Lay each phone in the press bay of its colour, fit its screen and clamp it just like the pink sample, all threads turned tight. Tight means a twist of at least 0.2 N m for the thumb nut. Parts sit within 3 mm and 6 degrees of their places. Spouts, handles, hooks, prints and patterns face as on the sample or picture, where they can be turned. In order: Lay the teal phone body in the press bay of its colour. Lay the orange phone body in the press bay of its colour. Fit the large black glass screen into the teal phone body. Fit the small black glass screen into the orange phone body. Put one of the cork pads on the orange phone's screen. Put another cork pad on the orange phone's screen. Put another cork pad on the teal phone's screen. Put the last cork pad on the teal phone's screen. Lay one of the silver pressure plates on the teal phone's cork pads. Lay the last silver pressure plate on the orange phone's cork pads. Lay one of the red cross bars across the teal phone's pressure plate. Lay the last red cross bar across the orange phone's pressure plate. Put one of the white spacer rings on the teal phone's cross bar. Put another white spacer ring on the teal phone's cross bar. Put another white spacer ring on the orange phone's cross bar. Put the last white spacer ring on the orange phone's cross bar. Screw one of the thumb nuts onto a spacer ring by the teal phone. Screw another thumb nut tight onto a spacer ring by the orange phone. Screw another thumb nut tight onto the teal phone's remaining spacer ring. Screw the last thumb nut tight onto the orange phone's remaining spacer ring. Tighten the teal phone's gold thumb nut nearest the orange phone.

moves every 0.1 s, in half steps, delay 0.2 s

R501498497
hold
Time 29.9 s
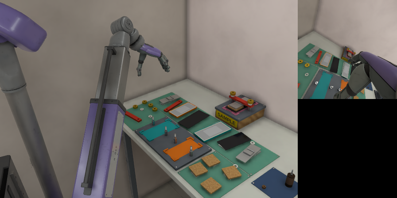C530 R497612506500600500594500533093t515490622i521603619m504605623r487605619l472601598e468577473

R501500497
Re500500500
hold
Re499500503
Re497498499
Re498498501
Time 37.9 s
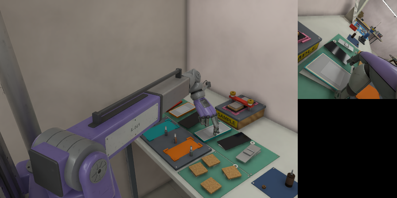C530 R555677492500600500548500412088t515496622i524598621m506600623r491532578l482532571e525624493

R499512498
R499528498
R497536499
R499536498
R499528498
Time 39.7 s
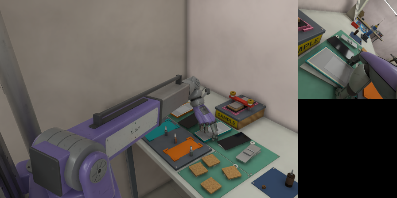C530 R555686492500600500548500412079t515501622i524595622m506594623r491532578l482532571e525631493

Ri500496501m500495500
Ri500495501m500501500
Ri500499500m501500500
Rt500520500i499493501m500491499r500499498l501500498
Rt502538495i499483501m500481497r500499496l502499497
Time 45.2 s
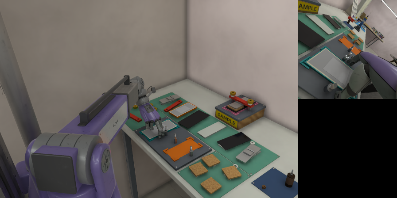C530 R495685500500600500557500418090t515494622i523598621m506599623r492529573l482531565e471630496

Rr500501503l500501502
Rr500501502l500501502
Rt500501500l500501503
Rl500500503
Rl500500501
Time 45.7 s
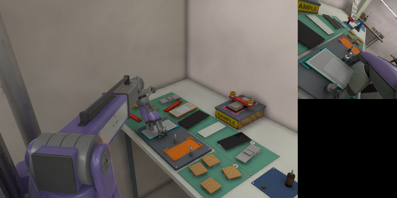C530 R495685500500600500557499418086t515497622i523597621m506599623r491531578l482533569e471630496

Rl500500501
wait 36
R499474498t500503500i500497501m500497500
R500450500
R503432501500494500500
R509430506500484500500
R517444515500466500500
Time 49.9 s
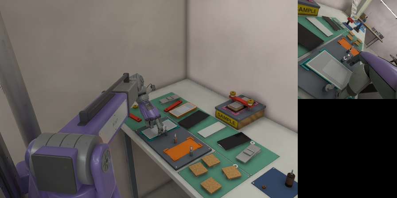C530 R495680500500600500557499418082t515499622i523595622m506596623r491531578l482532570e471625496

R525468527500448500500
R533488536500432500500
R539496541502422499500
R541498540502418499500
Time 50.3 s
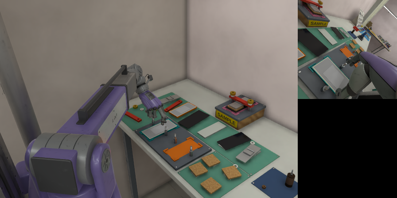C530 R499669505500600499578500437080t515500622i523594622m506596623r491531578l482532570e470616494

R539500541502418499500
R540504543502416499500
R540506543503418501500
R540508543503416501500
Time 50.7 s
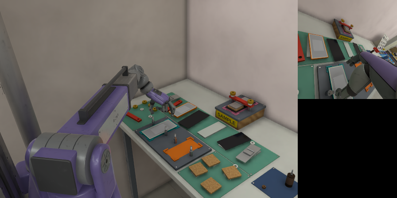C530 R507669514500600499599500490080t515500622i523594622m506596623r491531578l482532570e474616488

R541508540503416501500
R541508540503418501500
R540508543503418501500
R540508543504418499500
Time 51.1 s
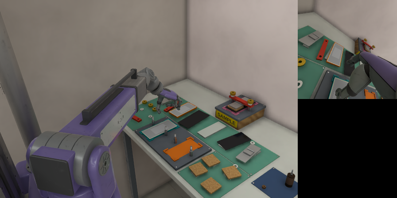C530 R514670521499600499591501540080t515500622i523594622m506596623r491531578l482532570e483617483

R542508542504418499500
R542508542503418501500
R542508542503418501500
R542510542501418502500
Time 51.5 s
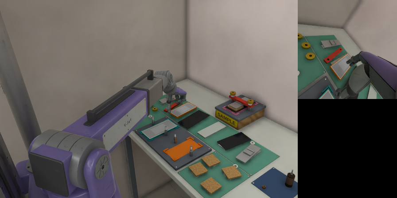C530 R522672531500600499554501584080t515500622i523594622m506596623r491531578l481532570e500619483

R543510543501416502500
R540512543502416503500
R538512542502420503500
R533510536502432503500
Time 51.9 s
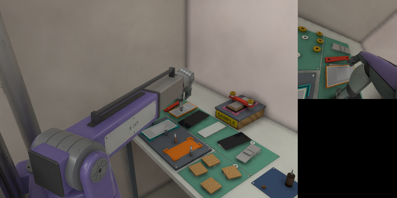C530 R531675541501600499490501600080t515500622i523594622m506596623r491531578l481532570e527621494

R529508529501444502500
R518506517501462502500
R511502509501476502500
R505500504500488500500
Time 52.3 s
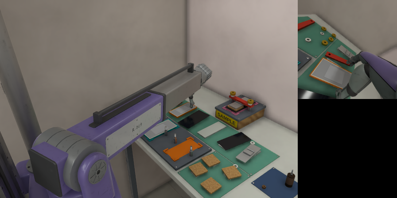C530 R537677547500600499450500587080t515500622i523594622m506596623r491531578l481532570e540623505

R501498502500494500500
R500498500
hold
hold
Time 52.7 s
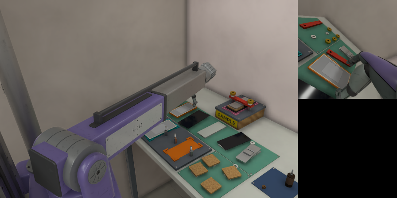C530 R539678549500600500440500580080t515500622i523594622m506596623r491531578l481532570e545624509

hold
R498512497
R498524497
R499532498
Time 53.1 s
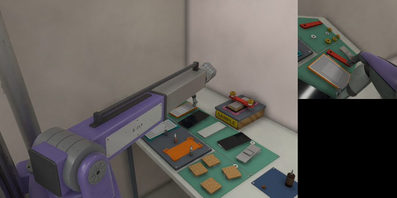C530 R539678549499600500440500580080t515500622i523594622m506596623r491531578l481532570e545624509

R499532498t500502500i501501500m500498500
R499524498t500505500i501498500m500495500
R499516498i500497501m500495500
R499506498t500504500m500495500
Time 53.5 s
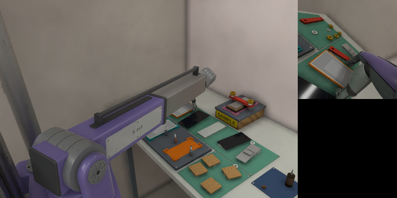C530 R539685549499600500440500580079t515501622i524595622m506595623r491531578l481532570e545630509

Rt500503500i500496501m501500500
Rt500503500i500501500
R499500496t499503500
hold
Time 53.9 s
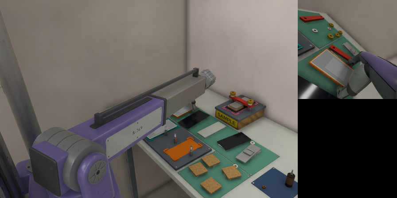C530 R539686550499600500440500580071t516506622i524592622m506592623r491531578l481532570e545632509

Rt500503500
hold
hold
hold
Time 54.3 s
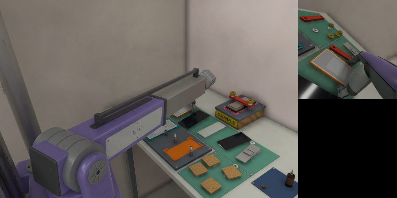C530 R539687549499600500440500580070t515509622i524594622m507593623r491531578l481532570e545632509

hold
Rt500501500
hold
Rt500504500i500496501m500495500l501500500
Rr500499498l501500499
Rt500504500i500496501r500499497l501500498
R501498497t500505500i500496501m500495500r500499497
Rt500507500i500495501m500494500r500500497l501499498
Rt500508499r500500497
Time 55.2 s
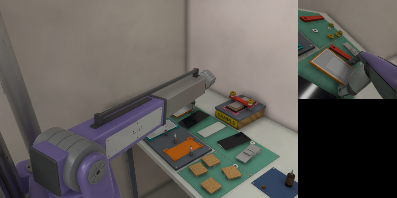C530 R539687549499600500440500580066t515511622i524592622m507592623r491530576l482532568e545632509

Rt501509499i500494501m500493500r500500497l501500498
Rt501510499i499493501m500492500r500499497l501500499
Rt501511499m500491500l501500499
Rt501512498i499492501r500500498
R501498497t501513498i500491501m500490499r500500498
Rt501514498m500489499r500500498l501500499
Rt500515498i500490501r500500498
Rt500517497i499489501m499488499r500500497
hold
R501496497t501519497i499488502m500487499l501500500
R499486496t501520497m500486499l501500500
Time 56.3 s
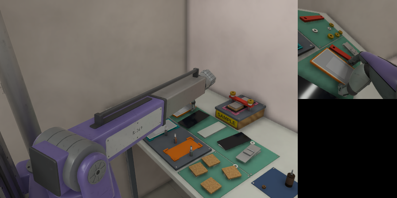C530 R539687549499600500440500580063t515513622i524592622m506591623r492530571l483531563e545632509

R499474488t501521496i499487501r500500498l501500499
R497464466t501524495m500486498r500500497
R494460440500502500500t501526494
R489458407t502527494i499488501m500485498
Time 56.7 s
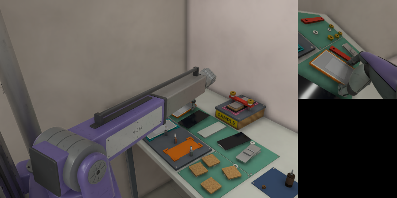C530 R539684548499600500440500580063t515512622i523590623m506590623r492530570l483531562e545630508

R486460382500502500500
R484462371500504500500t502529493i499486501m499484498r499500498l501500499
R485464368
R485466368498502501500t502531492i499484501m500482498r499500497
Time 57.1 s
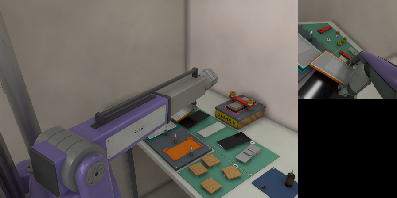C530 R537676528500600500441500581063t515513622i523590623m506590623r492530569l483531562e542623491

R485470368498502501500
R485478368498504501500t502533491i499483501m500481498l501500500
R485490368t502534490r500500497l501500500
R486498375498502501500t503535490i499482501m500480497
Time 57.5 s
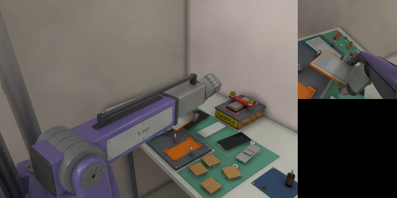C530 R534670501500600500443499582062t515513622i524590623m506590623r492530567l483531560e537617465

R488506383t503536489i499481501m500479497l501500499
R491524415497502499500
R493542447t503538488i498480501m499477497r500500497
R497540473t503539487i498479500m499477496
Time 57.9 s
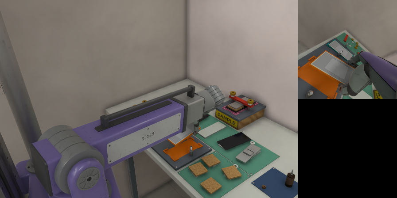C530 R531670477500600501445499583062t515513622i524590623m507590623r492529566l483531559e532617441

R498528487t504541486m499477496
R500516493
R499508496t504543485i499478501m500476496l501500500
hold
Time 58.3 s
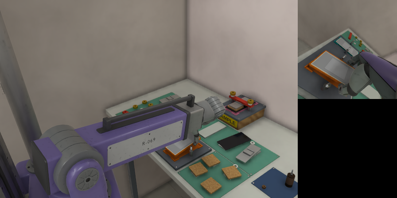C530 R531678472500600499445500584062t515513622i523590623m506590623r492529565l483530558e530623435

hold
Rt504544483i498478500m499475495l500501499
hold
hold
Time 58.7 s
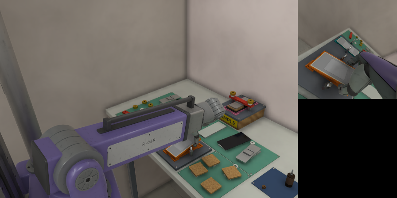C530 R531679472500600499445501584062t515512622i524589623m507589623r492529565l483530558e530624435

R499512498500504500500
R499526498500506500500
R499528498
R499518498t503534491i499483501m500481498
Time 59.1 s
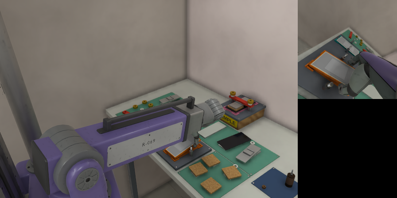C530 R531681472500600499446501584062t515513622i524589623m506589623r492529564l482531557e530625435

R499510498502500499500t501512499i500494501m500494500
Rt500499500i500501500m500501500
R501498497
Ri500501500m500501500
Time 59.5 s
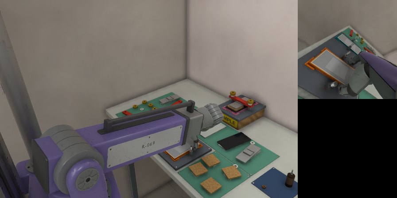C530 R531685472500600500447500585064t515512622i524590623m506590623r492529564l482531557e530629435

Rt500501500i500501500
Rt500498500i500503500m500503500
Rt500492500i500506499m500507500r500500503l500500502
Rt500488500i500504499r499501506l500499506
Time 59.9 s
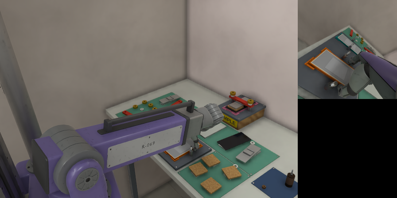C530 R531685472500600500447501585068t515510622i524592622m506592623r492529564l482531557e529628435

Ri500501500m500502500r499500506l500500509
Rt500497500m500499500r500499507l500500505
Rt500501500i500498501m500497500r500500506l501500505
Rm500497500l501500505
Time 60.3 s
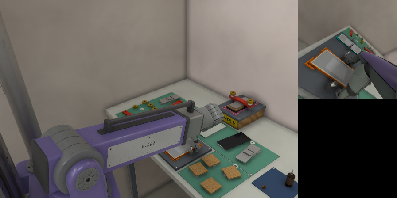C530 R531685472500600500447500585083t515499622i524596621m506598623r492530570l482531563e529629435

Rr499502504l500502506
hold
Rl500501502
hold
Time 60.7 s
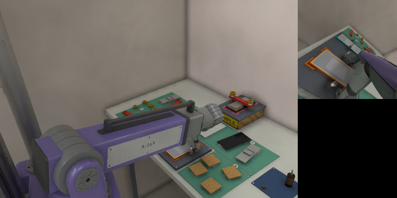C530 R531685472500600500447500585079t515500622i524594622m506595623r491531577l482531569e529629435

hold
R499486498
R499474498l500501501
R499472498
R501480497
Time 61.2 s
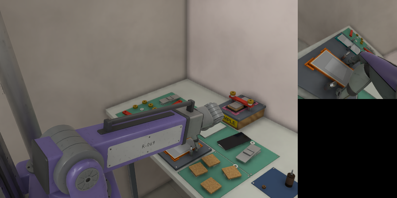C530 R531683472500600500447500585079t515501622i524594622m506594623r491531578l482532570e529628435

R501488497
hold
hold
hold
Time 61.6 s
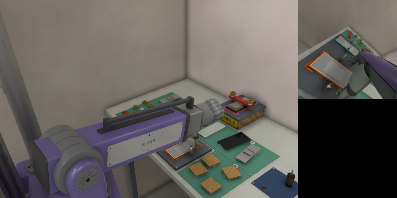C530 R531680472500600500447500585079t515501622i524594622m506594623r491531578l482532570e529624435

Rm500499500
Rt500498500i498503499m499487499
Rt500494500i495506498m498465490
Rt500491500i493508497m499453477
Rt500492500m501459468
Ri497504498
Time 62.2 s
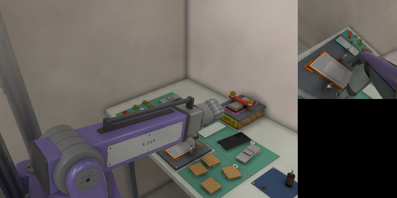C530 R531680472500600500447500585072t515497622i520598621m504568618r491531578l482532570e529624435

Rm501492487
Rm501498494
hold
R504494509t501503500i500497501
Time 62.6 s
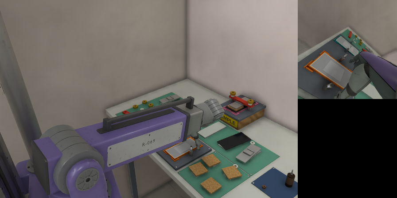C530 R531680472500600500447500585065t514490622i516604618m506537588r491531578l482532570e529624435

R507490529500498500500t501505500i500495502
R514488558500496500500
R521484587500494500500t500503500i500497501
R527484607500492500500t499500500i500499500
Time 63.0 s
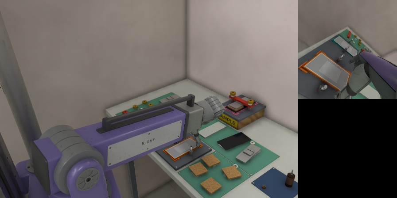C530 R532679476500600500446501584059t515494622i516600620m507537587r491531578l482532570e530624437

R531488619500490500500t500511501i500490502m500499498r500500498l501500499
R531496619503490501500t500500499i499500500m500499500r500500499l500500501
R531500619503490501500t500500499i499501500
R526504605502492499500t500509500i500493501m500500499r500499499l501500500
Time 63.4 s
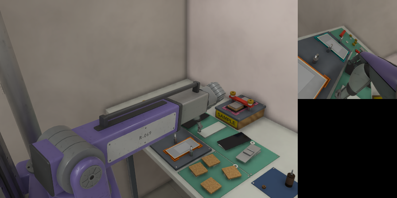C530 R537676499500600499441501581050t515500623i516594621m507536586r491531578l482532569e538622458

R520508585502494499500t500499500i501500500m500501500r500500501l501500501
R515508559t500497500i500502500m500500501r500500501
R509504535502498499500m500500501r500501500
R505500518r500500499
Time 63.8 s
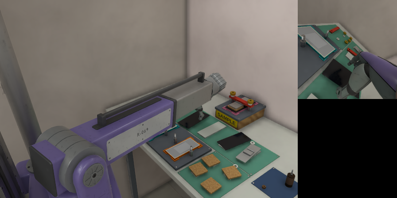C530 R542678520500600499437501578048t515502622i516593621m507536586r491531578l482532570e546624480

R501498509
R499498503
hold
R501498497
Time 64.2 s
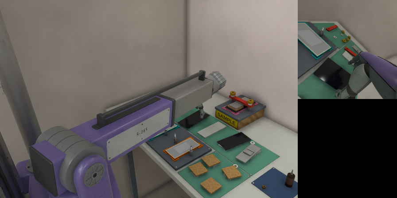C530 R543679524500600499436501577053t515498622i515596621m507536587r491532579l482532571e548624486

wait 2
R499512498
R499526498501498502500
R499534498
R501532497
R499522496
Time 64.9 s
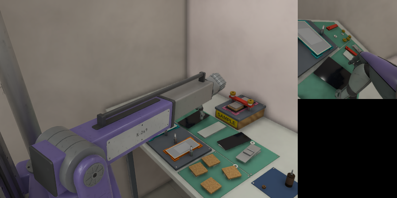C530 R543681524500600500436500577054t515498622i515596621m507536587r491532579l482532571e548627486

R498512497
R499506498
R499504498
hold
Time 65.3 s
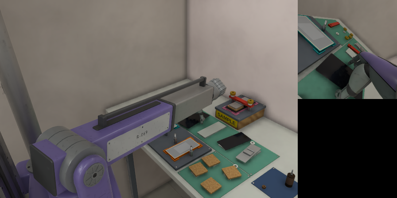C530 R543687524500600500436500577054t515498622i515596621m507536587r491532579l482532571e548632486

Rt500501500
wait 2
Rt500503500i500497501
R499498498t500505500i500495501
hold
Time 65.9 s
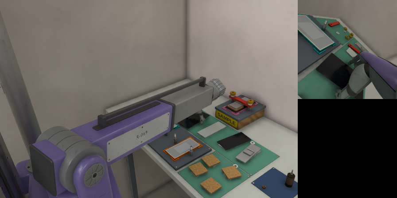C530 R543687524500600499436501577053t515498622i515596621m507536587r491532579l482532571e548632486

Rt500505500i500496501
Rt500505500i500499500
Rt500505500i500498500
Rt500505500i500496500
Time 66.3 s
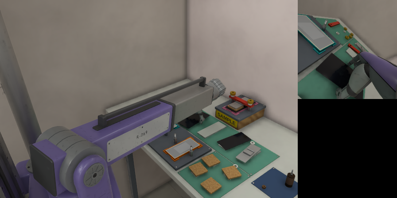C530 R543687524500600499436500577047t515502622i515590622m507536587r491532579l482532571e548632486

Ri500497500
Rt500500501i500491501
Rt500502500i500490501m500499498r500499498l501500499
Rm500499497r500499497l501500498
